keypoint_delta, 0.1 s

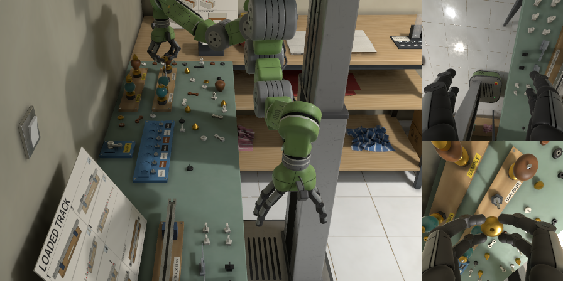R -196 895 1933, 0 100 -1, 84 0 54, 19, tips 19 -18 130, 18 17 129, -18 17 130, -18 -18 130. L 178 806 894, 0 100 0, -100 0 -6, 126, tips 18 74 147, 18 -74 147, -18 -74 147, -18 74 147. Base. Camera 1016, 0 56 83, 100 1 0

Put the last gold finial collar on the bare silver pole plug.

R505500512513500511488499495t500502498i500495498m500494496r500507496 L500500500 B500500500
